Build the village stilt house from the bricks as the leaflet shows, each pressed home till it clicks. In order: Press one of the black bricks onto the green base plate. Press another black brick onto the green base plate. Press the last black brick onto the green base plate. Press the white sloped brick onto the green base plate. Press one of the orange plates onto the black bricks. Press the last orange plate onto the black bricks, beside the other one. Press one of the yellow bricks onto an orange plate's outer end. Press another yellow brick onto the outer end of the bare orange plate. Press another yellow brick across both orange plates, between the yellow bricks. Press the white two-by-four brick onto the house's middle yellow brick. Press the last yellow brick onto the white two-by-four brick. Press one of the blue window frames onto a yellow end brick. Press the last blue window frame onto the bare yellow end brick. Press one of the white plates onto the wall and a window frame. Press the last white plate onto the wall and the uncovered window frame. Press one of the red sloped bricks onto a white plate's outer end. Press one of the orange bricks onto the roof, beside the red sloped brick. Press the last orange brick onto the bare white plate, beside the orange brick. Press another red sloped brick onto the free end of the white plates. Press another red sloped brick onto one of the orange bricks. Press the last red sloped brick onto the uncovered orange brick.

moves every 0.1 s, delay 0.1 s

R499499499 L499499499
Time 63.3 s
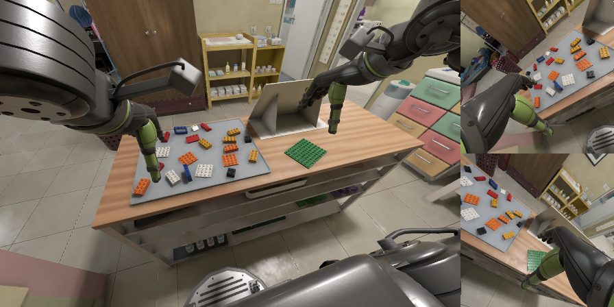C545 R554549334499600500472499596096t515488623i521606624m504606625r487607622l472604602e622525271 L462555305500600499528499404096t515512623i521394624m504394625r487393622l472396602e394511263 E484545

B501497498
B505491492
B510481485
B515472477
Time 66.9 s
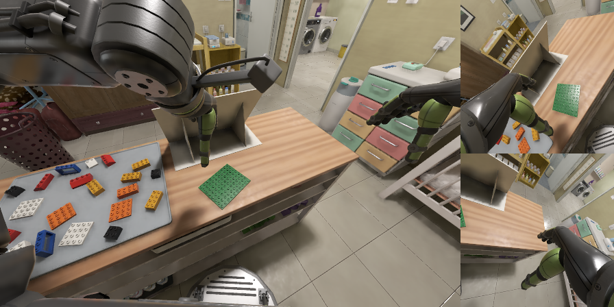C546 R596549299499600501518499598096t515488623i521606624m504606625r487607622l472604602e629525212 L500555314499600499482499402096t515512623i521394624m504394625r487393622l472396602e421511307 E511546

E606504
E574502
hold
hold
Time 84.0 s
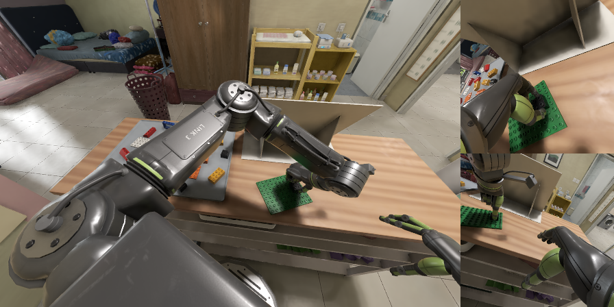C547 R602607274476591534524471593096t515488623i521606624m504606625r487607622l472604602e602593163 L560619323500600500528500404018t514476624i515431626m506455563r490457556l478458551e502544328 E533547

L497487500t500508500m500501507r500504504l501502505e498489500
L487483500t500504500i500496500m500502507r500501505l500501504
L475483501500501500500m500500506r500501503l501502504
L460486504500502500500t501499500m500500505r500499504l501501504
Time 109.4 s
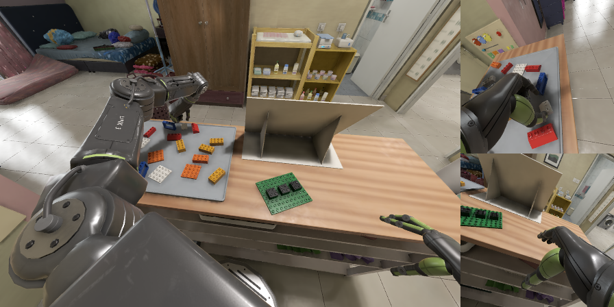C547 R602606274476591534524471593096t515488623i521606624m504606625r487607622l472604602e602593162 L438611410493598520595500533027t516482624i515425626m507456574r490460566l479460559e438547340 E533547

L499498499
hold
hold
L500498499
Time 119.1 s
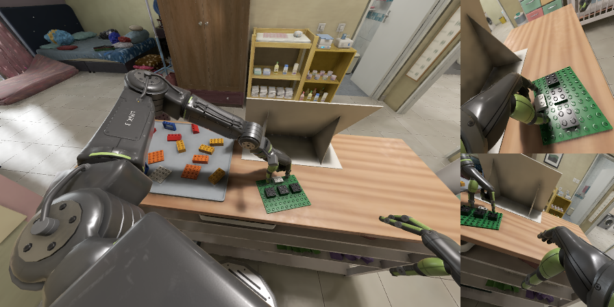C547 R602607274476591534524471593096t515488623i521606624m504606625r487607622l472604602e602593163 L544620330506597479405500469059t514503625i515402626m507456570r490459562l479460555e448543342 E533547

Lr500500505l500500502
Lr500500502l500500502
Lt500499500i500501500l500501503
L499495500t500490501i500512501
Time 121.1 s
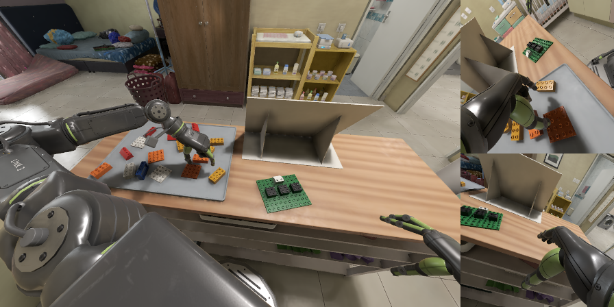C547 R602606274476591535524471593096t515488623i521606624m504606625r487607622l472604602e603593163 L468609341501600498401501513049t515497625i515409625m506456574r490460566l479461560e387556301 E533547

L478508504502504501500e495508488
L489506502501502501500
hold
L500501500
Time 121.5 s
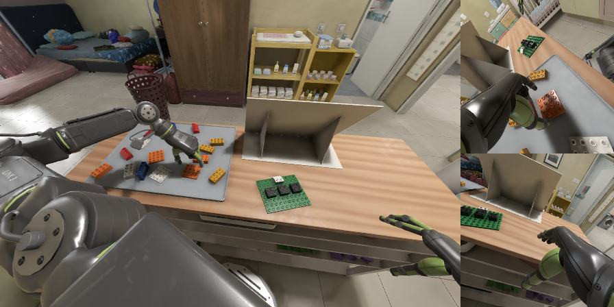C547 R602607274476591535524471593096t515488623i521606624m504606625r487607622l472604602e603593163 L462612342500600500401500517049t515497625i515409625m506456574r490460566l479461560e386558297 E533547

hold
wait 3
L502500500
hold
hold
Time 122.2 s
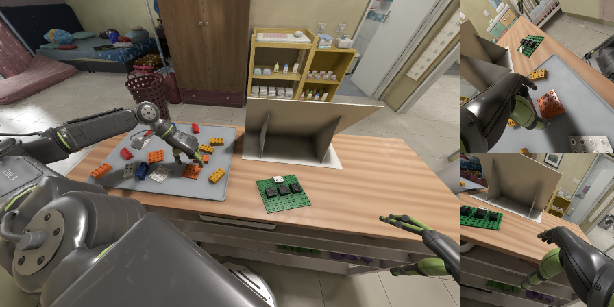C547 R602607274476591535524471593096t515488623i521606624m504606625r487607622l472604602e603593163 L462612342500600500401500517049t515497625i515409625m506456574r490460566l479461560e386558298 E533547

L500500500
L498503498
L496507496
L497514496500501500500
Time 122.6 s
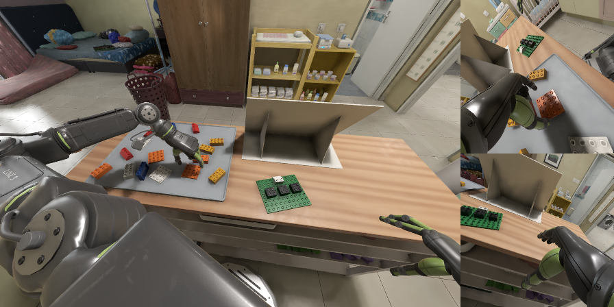C547 R602607274476591535524471593096t515488623i521606624m504606625r487607622l472604602e603593163 L461613341500600500401500517049t515497625i515409625m506456574r490460566l479461560e385558296 E533547

L500519498
L501515500
L501508501
L500503500
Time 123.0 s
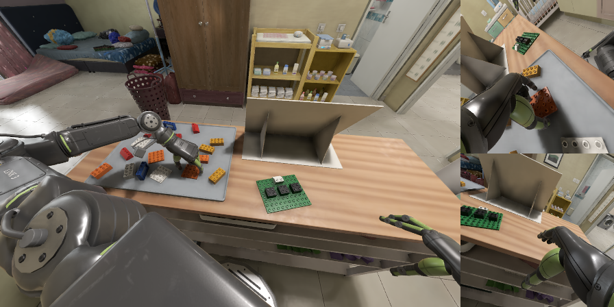C547 R602607274476591535524471593096t515488623i521606624m504606625r487607622l472604602e603593163 L461620340500600500402500518049t515497625i515409625m506456574r490460566l479461560e386558297 E533547

L500501500
hold
hold
L501501500t500497496i500505493
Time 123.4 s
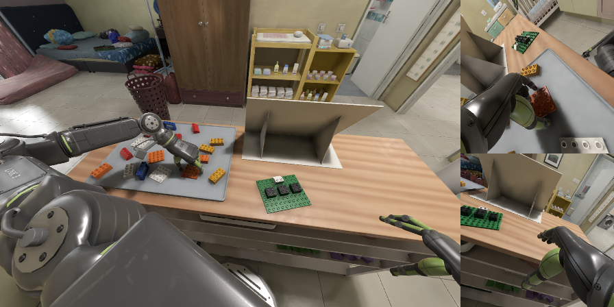C547 R602607274476591535524471593096t515488623i521606624m504606625r487607622l472604602e603593163 L461621340500600500402500518049t515497625i515409625m506456574r490460566l479461560e386558297 E533547

L501502500t500495492
L501503500i500504492
L500504500t500496493i500504492
L500503500t500494491i500505492
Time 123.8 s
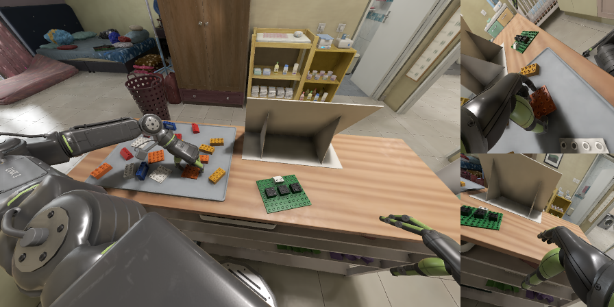C547 R602607274476591535524471593096t515488623i521606624m504606625r487607622l472604602e603593163 L461622340500600500402500518039t515491616i515417616m506456574r490460566l479461560e386558297 E533547

L500502500t500494491i500505492
Lt501494493i500501498
L501501500t500497500i500504500
Lt501491499i502510497m500500497r500499498l500500498
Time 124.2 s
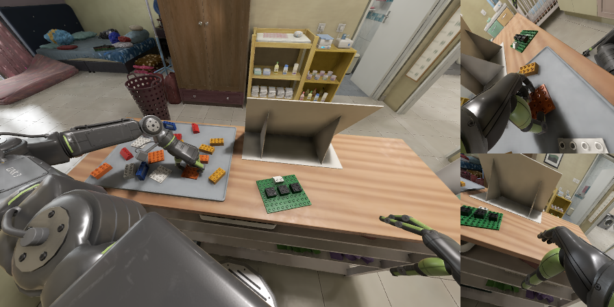C547 R602607274476591535524471593096t515488623i521606624m504606625r487607622l472604602e603593163 L461623340500600500402500518031t516484608i515421610m506456574r490460566l479461560e386558298 E533547

Lt501485497i503516493r500500497l501500497
Lt501483495i503516493m500500497r500500497
L500499500m500500497r500500497l501499497
L500495500m500500497r500500497
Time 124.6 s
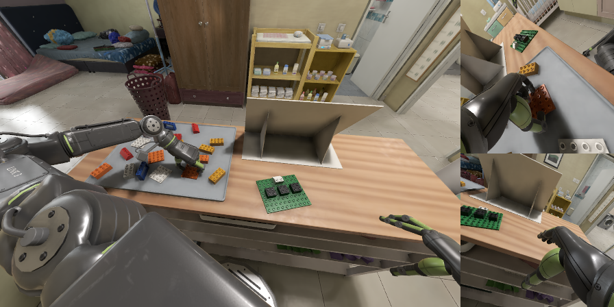C547 R602607274476591535524471593096t515488623i521606624m504606625r487607622l472604602e603593163 L461623340500600500402500518030t516484609i516422609m506456571r490460562l479461556e386558298 E533547

L501490500m500500497r500500497l500500498
L504482500500499500500m500500497r500500497l500500498
L509476501500498500500
L525477503500496500500m500500497r500499497l500499498
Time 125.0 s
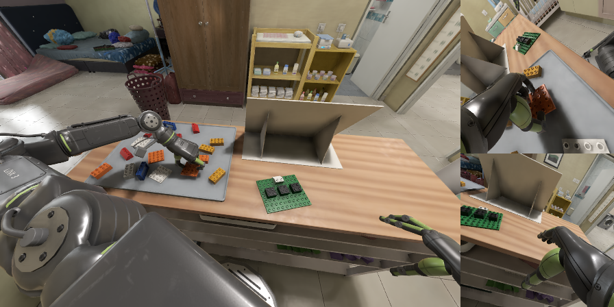C547 R602607274476591535524471593096t515488623i521606624m504606625r487607622l472604602e603593163 L462616340500600500401500517030t516484609i516422609m506456567r491460559l479460554e386557297 E533547

L542481505500493500500
L554486504500488500500m500500497l500499498
L560490503500484500500m500499498r499499499
L558493499500481500500
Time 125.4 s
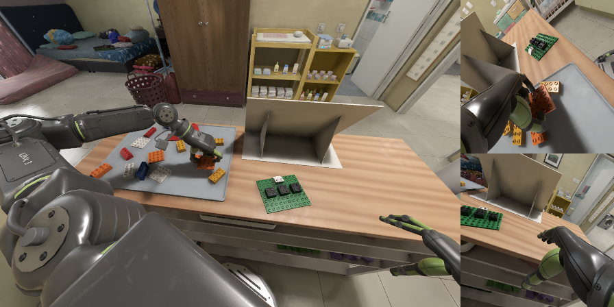C547 R602607274476591535524471593096t515488623i521606624m504606625r487607622l472604602e603593163 L484610342499600500400499500030t516484609i516422609m506456563r490459557l478459551e394551311 E533547

L555495496500479499500
L550496494501477499500r500498499l500499499
L545497493501477499500
L542497492500477499500e540497529
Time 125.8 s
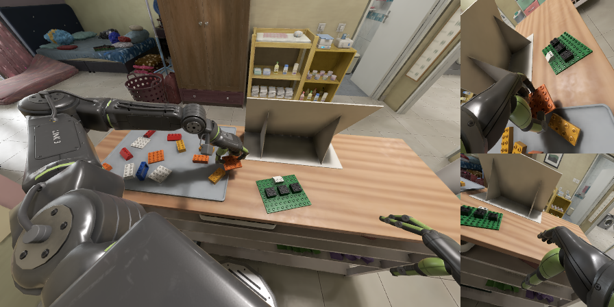C547 R602607274476591534524471593096t515488623i521606624m504606625r487607622l472604602e602593163 L505608340499600500405499468030t516484609i516422609m506455563r490457556l478458551e408545326 E533547

L543499490500473499500e546504530
Re501499499 L545500487500469499500e560504532
L545499486500467499500e570501529
L543498485500467498500e576498522
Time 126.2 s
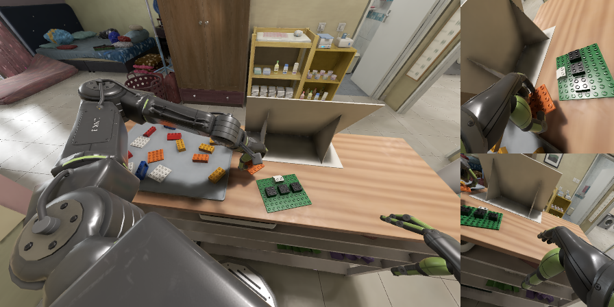C547 R602606274476591535524471593096t515488623i521606624m504606625r487607622l472604602e603592163 L525608335499600500427499431030t516484609i516422609m506455563r490457556l478458550e434546339 E533547

L539501484500467499500
L536501483500467499500
L533502482500467500500e577500497
L531502482500468500500e572500490
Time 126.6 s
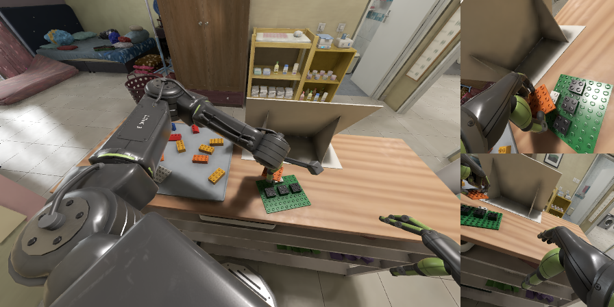C547 R602607274476591534524471593096t515488623i521606624m504606625r487607622l472604602e602593162 L541610328500600499469499405030t516484609i516422609m506455563r490457556l478458550e467547342 E533547

L528503483500470500500e562503486
L524505484500472500500e556499481
L519505487500477500500e542497483
L514505489500482500500e533498484
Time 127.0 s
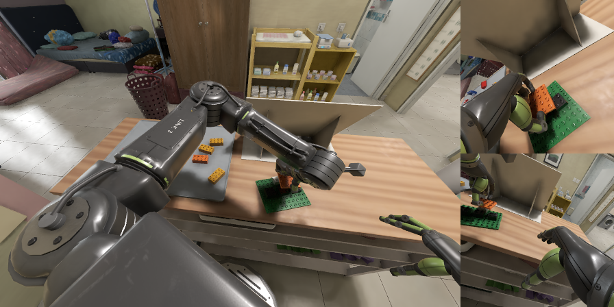C547 R602606274476591534524471593096t515488623i521606624m504606625r487607622l472604602e602592163 L552611321500600500509500400030t516484609i516422609m506455563r490457556l478458550e490546335 E533547

L508506494500489499500e521498489
L502509498e509498495
L499506500e503498498
L499502500500500500500
